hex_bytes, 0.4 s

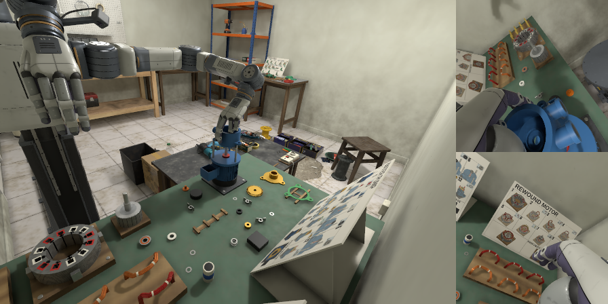R -281 150 389, 1 100 0, 59 0 -81, 96, tips 15 -12 123, 21 106 124, 4 106 125, -13 107 122, -28 104 102. L 22 317 730, 2 100 5, 64 -5 77, 96, tips 15 10 124, 24 -104 125, 6 -104 126, -10 -40 66, -22 -39 60. Base. Camera 537, 3 48 88, 100 -6 0

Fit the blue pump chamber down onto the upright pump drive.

8008008008008008000008008008008008008008008008008008008008008008007F57FD7E08008008000008007C9808800838809800818800800800800800800800800800800
